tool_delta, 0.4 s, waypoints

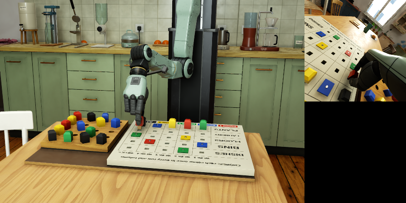R -45 386 1249, 0 100 -2, -19 -2 -98, 10, tips 19 35 148, 21 74 150, 8 54 76, -13 51 68. Camera 463, 0 25 97, 100 -1 0

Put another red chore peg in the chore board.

R499501508500499500490t502514496i502486496m500500500r500500501
